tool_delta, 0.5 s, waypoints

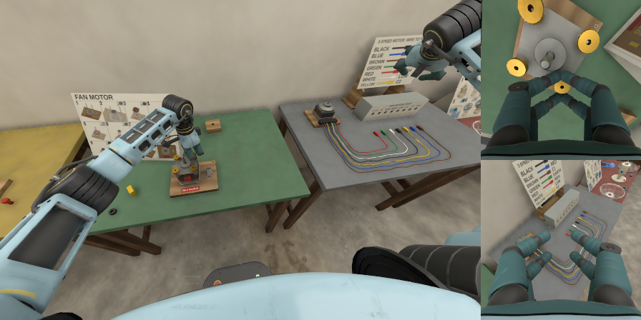R 519 202 495, 58 57 58, 71 0 -71, 28, tips 18 -22 131, 19 22 131, -19 22 131, -19 -23 131. L -188 508 418, 0 100 -1, -59 0 81, 0, tips 20 6 126, 19 -7 127, -19 -4 127, -19 6 127. Base. Camera 1445, 0 79 61, 100 0 0

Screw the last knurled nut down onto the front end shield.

R500500504500500500499t500500500i500500500m500500500r500501500 L490492497499499547501t499500501i500504499m500505499r500495499 B500500500
